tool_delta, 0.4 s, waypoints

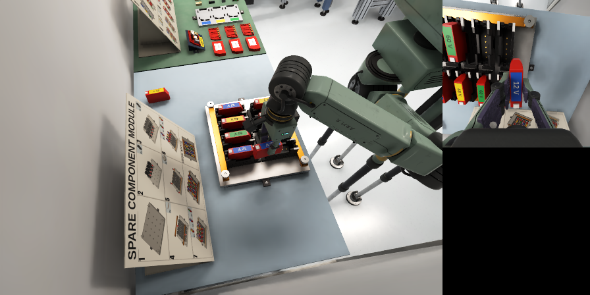R 127 582 332, 0 100 -1, 28 -1 -96, 21. Base. Camera 1596, -1 87 49, 100 2 0

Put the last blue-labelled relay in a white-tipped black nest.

R562425486501501509490
